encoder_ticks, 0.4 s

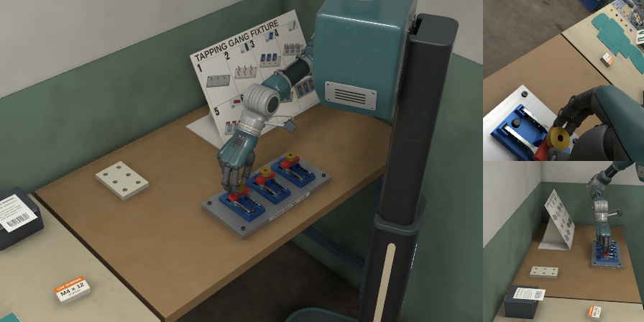R joints 24 44 -73 118 38 -44 -5, 303 20 83, 1 4 -100, 27 96 5, 22, tips 16 30 124, 24 68 125, 6 67 125, -10 43 56, -22 42 51. Torso joints 862. Base. Camera -168 1181 1159, 29 -73 -62, -93 -37 0
2320,2544,1213,3393,2484,1549,1987,22,16,30,124,24,68,125,6,67,125,-10,43,56,-22,42,51,862,0,0,2048

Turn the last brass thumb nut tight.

1976,2370,1430,3457,1888,1319,2496,7,17,44,119,23,60,123,5,58,122,-10,43,56,-22,42,51,862,0,0,2048
